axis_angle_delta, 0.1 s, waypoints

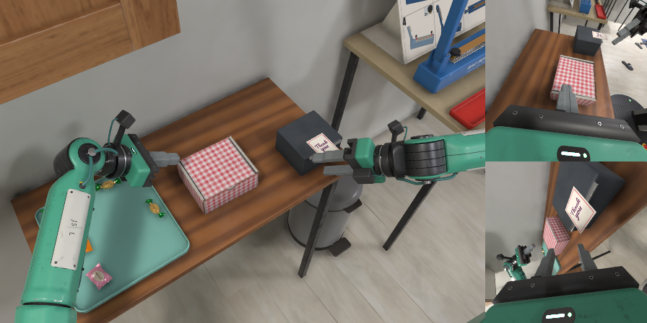R 541 -187 908, 70 49 -53, -32 -45 -84, 46. L 730 85 926, -1 -82 -58, -100 1 0, 0. Base. Camera 206 261 1651, 48 -33 -81, -56 -83 0

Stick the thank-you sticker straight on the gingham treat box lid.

right position: -0.1 -1.8 -0.3; rotation: 0.64 0.35 -0.68 8.8
left position: 0.0 -0.1 0.0; rotation: -0.46 0.78 0.43 0.5; gripper: 0.0
base: 0.0 0.0 0.0
